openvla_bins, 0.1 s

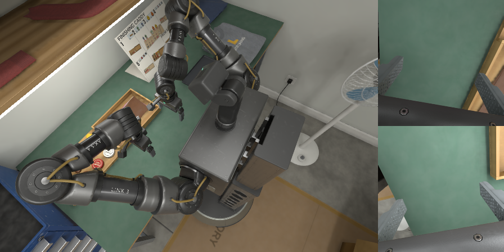R -83 -64 923, 4 46 89, -82 -50 29, 110. L -199 89 854, 4 45 89, -82 -49 29, 108. Base. Camera 958, -4 -45 -89

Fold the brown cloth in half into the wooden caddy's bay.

done
